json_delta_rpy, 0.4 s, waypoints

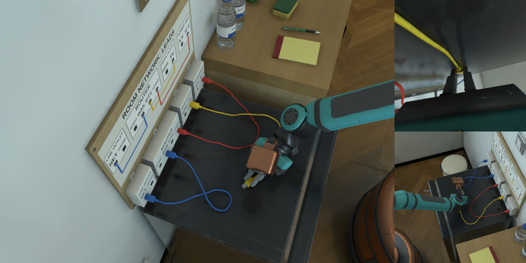R 762 132 15, 43 63 -64, -83 56 0, 15. Camera 756 530 976, 19 -47 -86, -96 -27 -6

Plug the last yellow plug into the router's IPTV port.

{"arm": {"position": {"x": 0.5, "y": -0.8, "z": 31.5}, "rotation": {"roll": 0.0, "pitch": 0.1, "yaw": -1.0}, "grip": 0.00}}
